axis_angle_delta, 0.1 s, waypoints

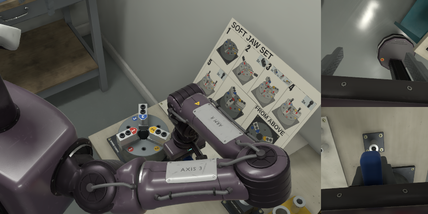R 361 -260 979, 0 0 -100, -89 46 0, 19. L 495 346 1214, 0 0 -100, 0 -100 0, 110. Base. Camera -191 -500 1973, 55 31 -78, 51 -86 1

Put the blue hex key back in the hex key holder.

right position: 0.0 0.0 -0.8; rotation: -0.43 0.27 -0.86 0.4; gripper: 0.0
left position: 0.0 0.0 0.0; rotation: -0.15 -0.98 0.14 0.1
base: 0.0 0.0 0.0
